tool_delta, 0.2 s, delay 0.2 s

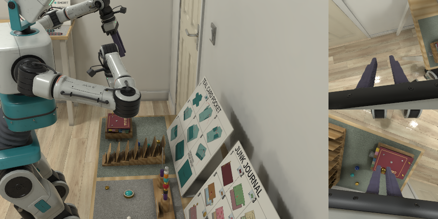R -172 746 1358, 8 99 6, -28 -4 96, 15. L -189 636 1742, 34 94 1, 1 0 -100, 36. Base. Camera 865, 1 48 88, 100 -2 0

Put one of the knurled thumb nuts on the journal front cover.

R512585517501511458485 L500500500500500500500 B500500500
